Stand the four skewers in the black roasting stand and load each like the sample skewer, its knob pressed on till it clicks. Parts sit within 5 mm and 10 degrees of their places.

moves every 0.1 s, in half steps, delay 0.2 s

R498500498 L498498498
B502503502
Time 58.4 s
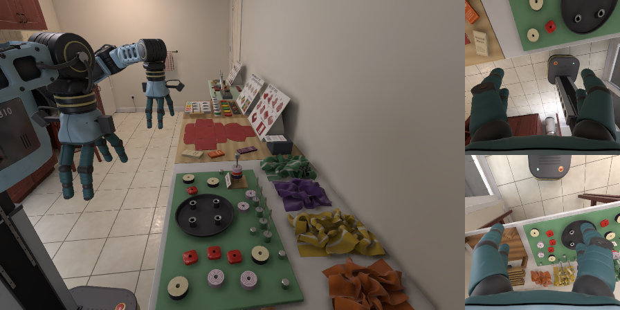C528 R431564348500600500508500600112t519434631i519566631m481566631r481434631e398521280 L438568443500600500492500400112t519566631i519434631m481434631r481566631e380526491

B506512506
B511523511
B517534517
B522543522
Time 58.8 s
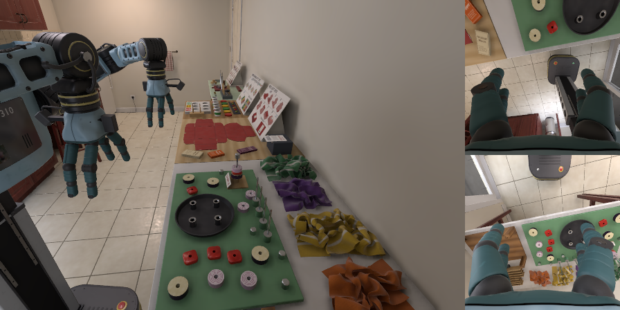C528 R433564351500600501506499600112t519434631i519566631m481566631r481434631e400521283 L438567446500600501493501400112t519566631i519434631m481434631r481566631e380525494

B525551525
R498498504 B527555527
B527557528
B527556528
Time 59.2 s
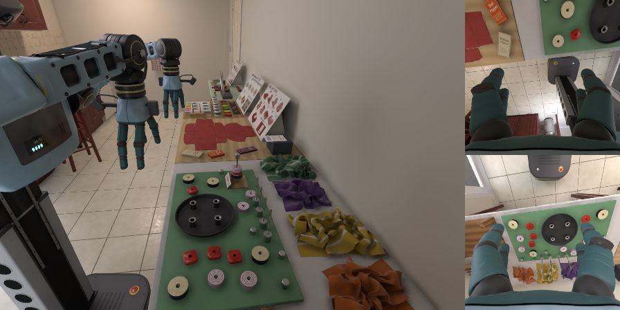C528 R446564378500600500500500600112t519434631i519566631m481566631r481434631e416521305 L445568473500600500500500400112t519566631i519434631m481434631r481566631e383526514

B525553527
B523547524
B519539520
B515529515
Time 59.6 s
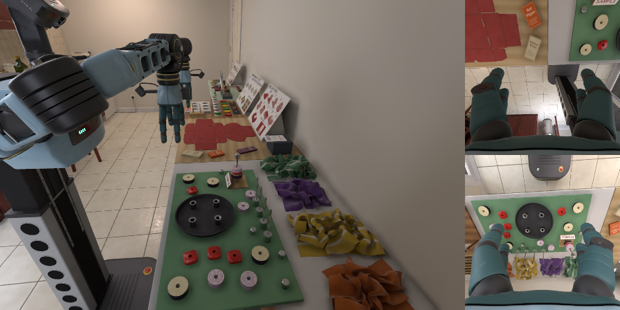C528 R458564411500600500491500600112t519434631i519566631m481566631r481434631e434521335 L449568506500600500509500400112t519566631i519434631m481434631r481566631e384526541

B509518509
hold
hold
hold
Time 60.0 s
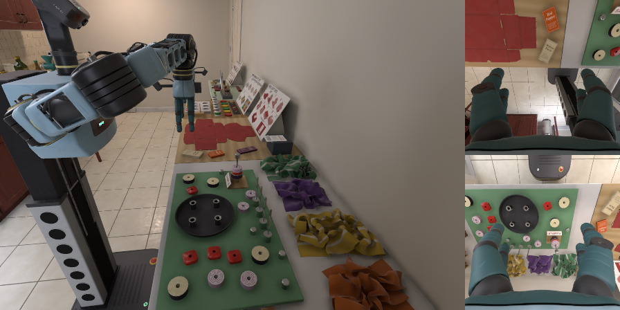C528 R463564427500600499488501599112t519434631i519566631m481566631r481434631e443521352 L450568521500600499513499401112t519566631i519434631m481434631r481566631e384525556

hold
hold
hold
hold
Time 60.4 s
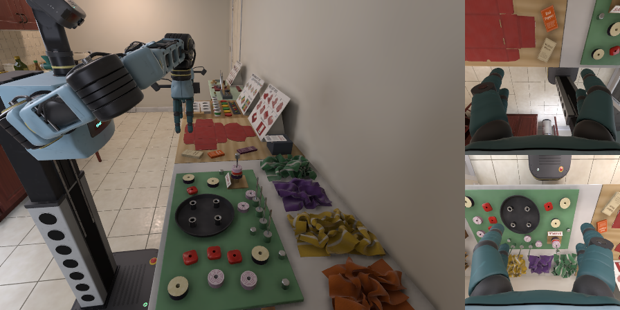C528 R462563425500600500488500599112t519434631i519566631m481566631r481434631e443521353 L450567519500600500512500401112t519566631i519434631m481434631r481566631e383525556

hold
hold
hold
hold
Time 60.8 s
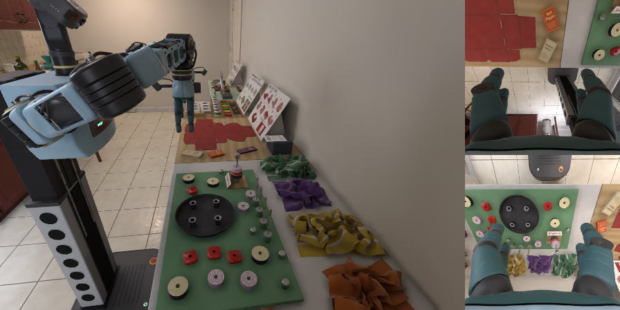C528 R462564426500600500488500599112t519434631i519566631m481566631r481434631e443521353 L450567520500600500512500401112t519566631i519434631m481434631r481566631e383525556

R502500498t500501500i500499500m500499500r500501500
R514500496t500512500i500488500m500488500r500512500
R528498491
R540498487t500511500i500489500m500489500r500511500
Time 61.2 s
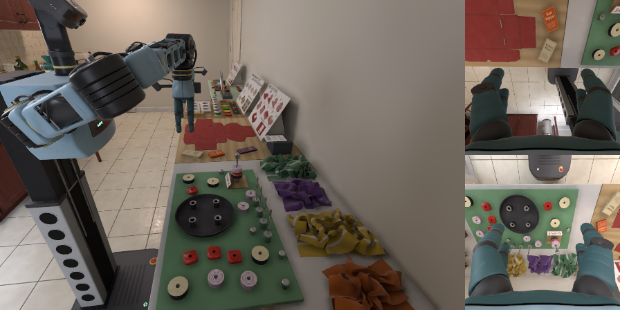C528 R463564426500600500488500599112t519435631i519565631m481565631r481435631e443521353 L450568520500600500512500401112t519566631i519434631m481434631r481566631e383525556

R544500487t500511499i500490499m500490499r500510499
R532500491t500511500i500489500m500489500r500511500
Rt500511500i500489500m500489500r500511500
Rt500512500i500489500m500489500r500511500
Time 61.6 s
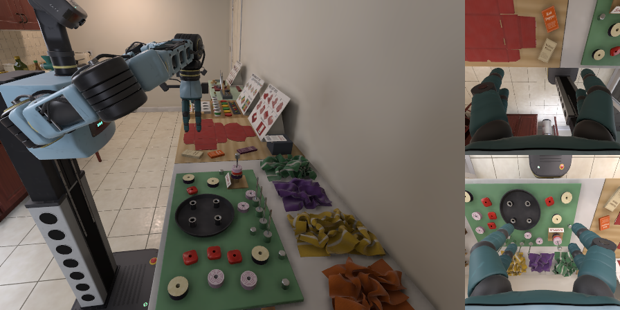C528 R469563424499600500488500599083t519451631i519550631m481550631r481450631e444523353 L450567520500600500512500401112t519566631i519434631m481434631r481566631e383525556

Rt500512500i500489500m500489500r500511500
Rt500512500i500489500m500489500r500511500
Rt500512500i500488500m500488500r500512500
Rt500512500i500488500m500488500r500512500
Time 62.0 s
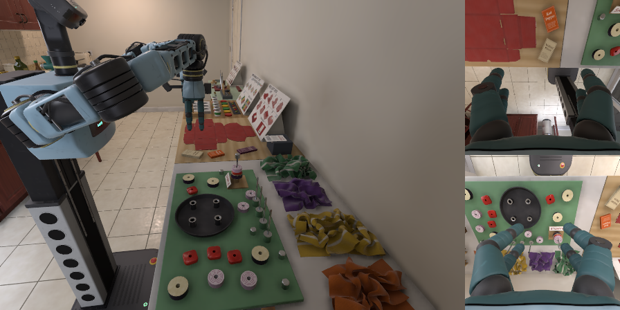C528 R471563424500600500488500599055t519466631i519537631m481537631r481463631e444523354 L450567520500600500512500401112t519566631i519434631m481434631r481566631e383525556

R498500496t500511500i500488500m500488500r500512500
R496498496t500506500i500488500m500488500r500512500
Rt500504500i500494500m500494500r500506500
R496498496i500498499m500498499r500502499
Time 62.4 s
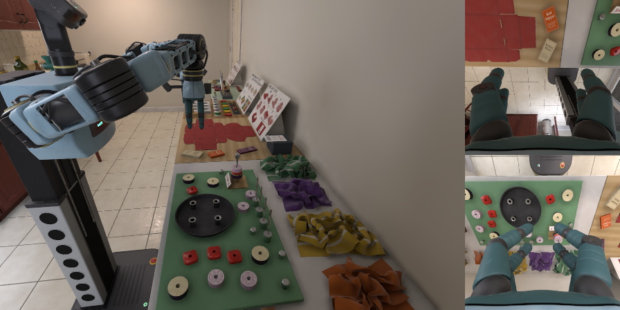C528 R471564424500600500488500599028t519480631i519524632m481524632r481476632e444523354 L450567520500600500512500401112t519566631i519434631m481434631r481566631e383525556

Rt500506499i500493498m500493498r500507498
Rt500501500i500498500m500498500r500502500
Rt500499500
hold
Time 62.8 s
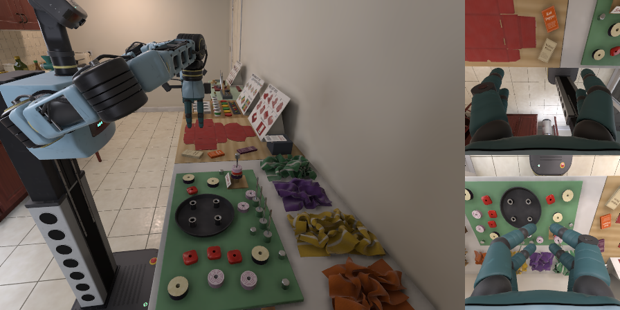C528 R470563424500600500488500599016t519485631i519517631m481517631r481483631e444523353 L450567520500600500512500401112t519566631i519434631m481434631r481566631e383525556

R500500498
R508504502502498496500
R524510506504496488500
R546516513506494478500e500500502
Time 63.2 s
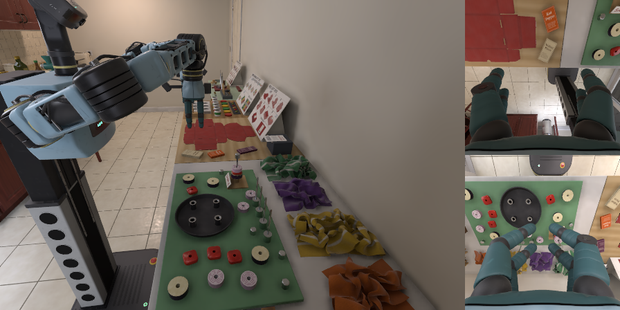C528 R471563424500600500488500599019t519483631i519517631m481517631r481483631e444523353 L450567520500600500512500401112t519566631i519434631m481434631r481566631e383525556

R570522517507488466500e502500504
R592524524509482454500e502502504
R615524528509474442500e504506504
R633518532509464432500e506510506
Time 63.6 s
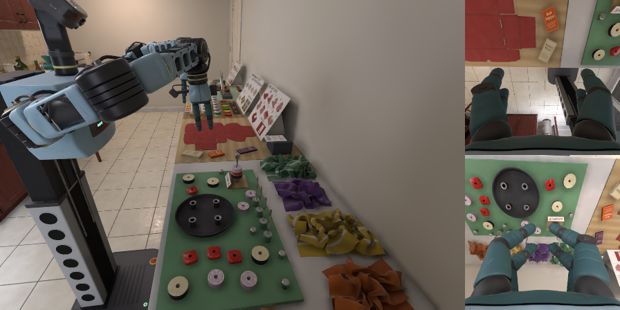C528 R480566426513599503483499599019t519483631i519518631m481518631r481482631e444523354 L450567520500600500512500401112t519566631i519434631m481434631r481566631e383525556

R645508535503454420500e506512504
R649496541494440410500e506514504
R641484549486426400500e506514504
R621474562474412392500e506514502
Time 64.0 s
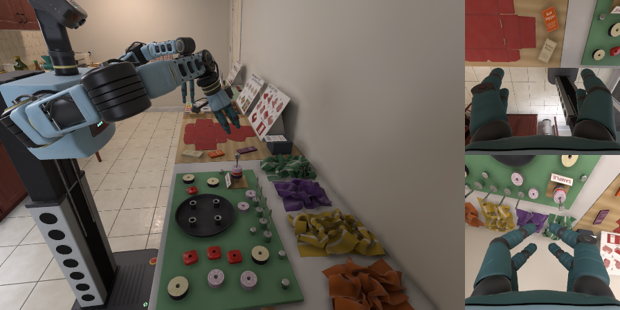C528 R503570432547587512464507593019t519483631i519518631m481518631r481482631e445524355 L450567520500600500512500401112t519566631i519434631m481434631r481566631e383525556

R589472576460398389500e506516502
R548484589446384387500e508520504
R502506600434372387500e508522504
R456532601428366391500e508522504
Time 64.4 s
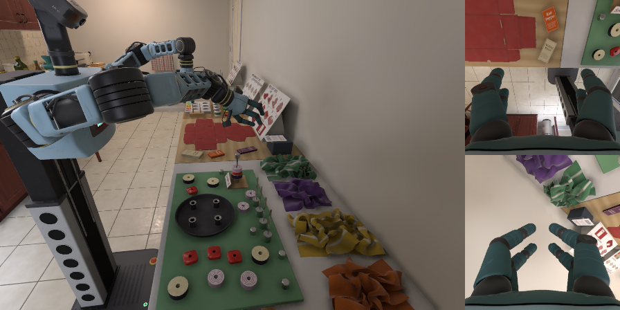C528 R524565444578553534439550562019t519483631i519518631m481518631r481482631e447526356 L450567520500600500512500401112t519566631i519434631m481434631r481566631e383525556

R420546594432368401500e508522504
R397546576443376421500
R391540554451388443500
R400538526453404461500e504520494
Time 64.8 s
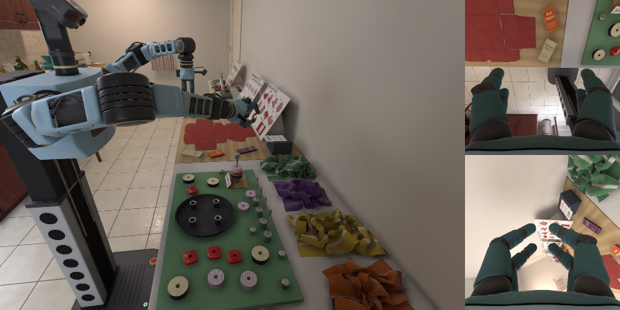C528 R518569461561530573465593492019t519483631i519518631m481518631r481482631e448529357 L450567520500600500512500401112t519566631i519434631m481434631r481566631e383525556

R420546495447420473500e504520494
R447564463436438479500e504522494
R479578432426456481500e504520496
R510580408420474481500e502514498
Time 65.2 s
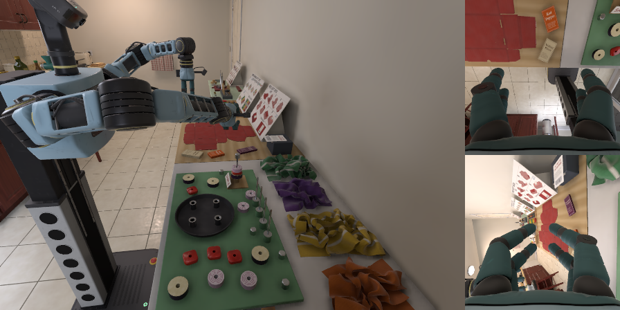C528 R501576467525543587501589455019t519483631i519518631m481517631r481482631e448531357 L450567520500600500512500401112t519566631i519434631m481434631r481566631e383525556

R536572387418490480500e502514498
R556560373418504478500e502510500
R570542367422516475500e502510500
R576524367429524473500e502508500
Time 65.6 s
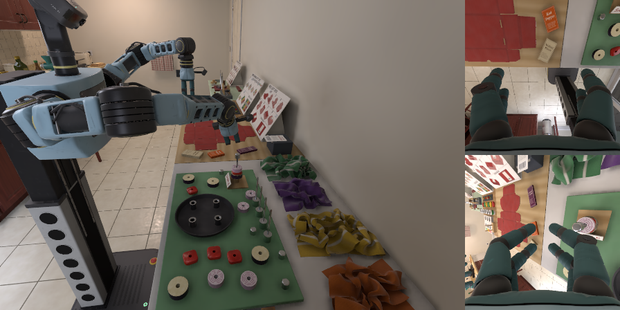C528 R503590452519575563519561423019t519483631i519517631m481517631r481482631e448534355 L450568520500600500512500401112t519566631i519434631m481434631r481566631e383526556

R576506373437530473500e502506502
R568494383445530473500e502506502
R558484397454530475500e502504504
R546480415464526479500e502504504
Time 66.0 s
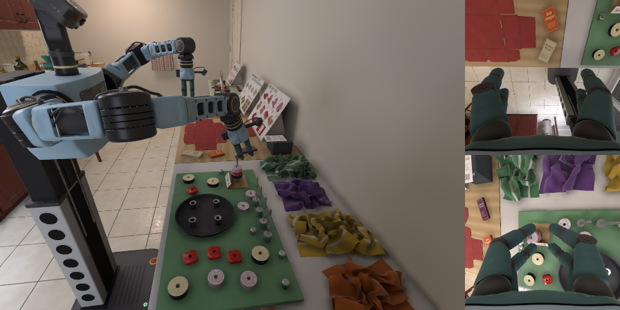C528 R515594429536589527514524404019t519483631i519517631m481517631r481482631e448535354 L450567520500600500512500401112t519566631i519434631m481434631r481566631e383526556

R535480433472522483500e502506504
R523484456482516488500e502502506
R512490474
hold
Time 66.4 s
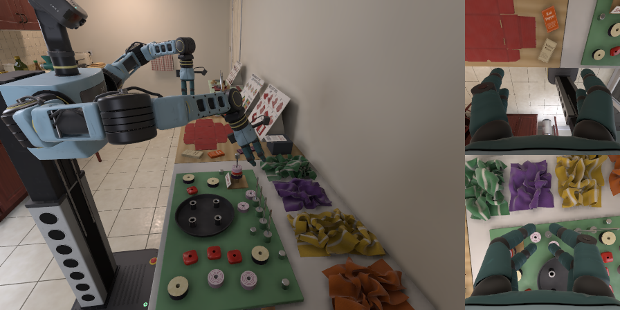C528 R523592415548588504502503400019t519483631i519517631m481517631r481482631e448536354 L450567520500600500512500401112t519566631i519434631m481434631r481566631e383526556

R500498496498502498500
hold
hold
R498488498
